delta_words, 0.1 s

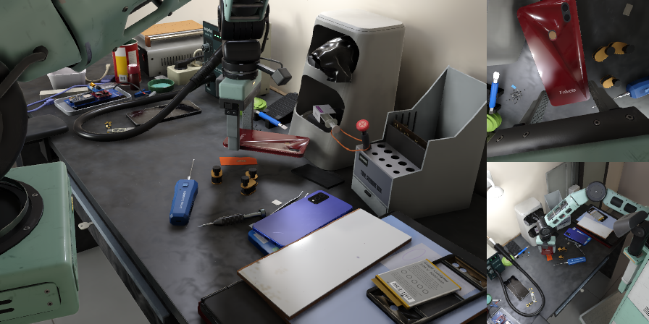R -5 436 922, 0 100 0, -30 0 -95, 76. Camera 493, 0 47 88, 100 0 0

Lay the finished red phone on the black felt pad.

R right 45 down 2 near 20 cw 18 close 4
